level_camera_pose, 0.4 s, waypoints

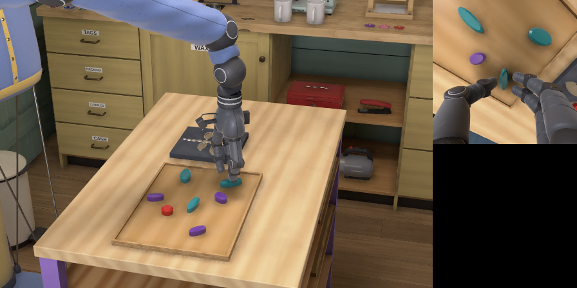R 23 874 1587, -1 100 1, -30 -1 95, 28, tips 0 -26 177, 15 25 178, -15 24 178. Base. Camera 930, 0 45 89, 100 1 0
R506718647499600501470499595028t500500500i500500500m500500500 B500500500

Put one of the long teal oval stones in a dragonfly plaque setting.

R506718647499600501469499595029t500499500
